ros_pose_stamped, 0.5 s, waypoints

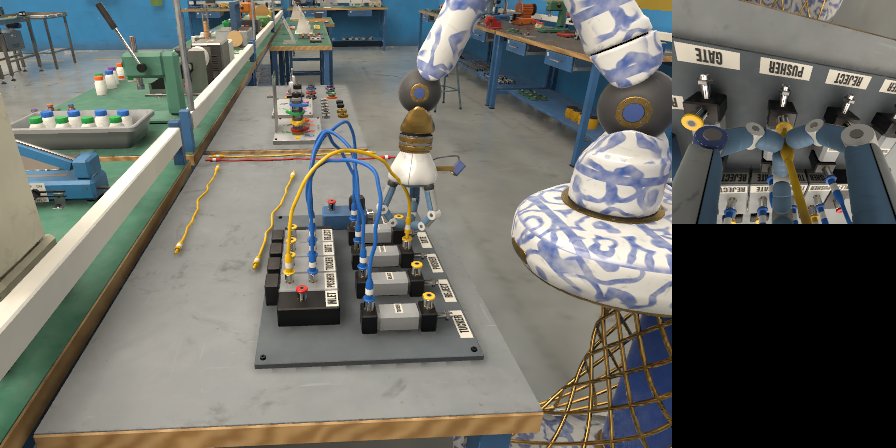R 397 -71 887, 4 13 -99, 35 93 14, 7, tips 0 -10 129, 11 5 131, -13 4 131. Base. Camera 579 741 1309, -5 -89 -45, -100 6 -1
pose: {position: {x: 0.3965, y: -0.0714, z: 0.8866}, orientation: {x: 0.178, y: 0.982, z: 0.070, w: 0.010}}
gripper: {position: 0.0075}
thumb: {thumb_x: 0.0000, thumb_y: -0.0096, thumb_z: 0.1292}
index: {index_x: 0.0115, index_y: 0.0046, index_z: 0.1310}
middle: {middle_x: -0.0125, middle_y: 0.0044, middle_z: 0.1309}
base: {forward: 0.0000, left: 0.0000, turn_left: 0.000}

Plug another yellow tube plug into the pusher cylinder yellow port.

pose: {position: {x: 0.3959, y: -0.0728, z: 0.8861}, orientation: {x: 0.180, y: 0.984, z: -0.001, w: -0.001}}
gripper: {position: 0.0000}
thumb: {thumb_x: 0.0000, thumb_y: -0.0089, thumb_z: 0.1293}
index: {index_x: 0.0046, index_y: 0.0024, index_z: 0.1270}
middle: {middle_x: -0.0052, middle_y: 0.0024, middle_z: 0.1268}
base: {forward: 0.0001, left: 0.0000, turn_left: 0.000}
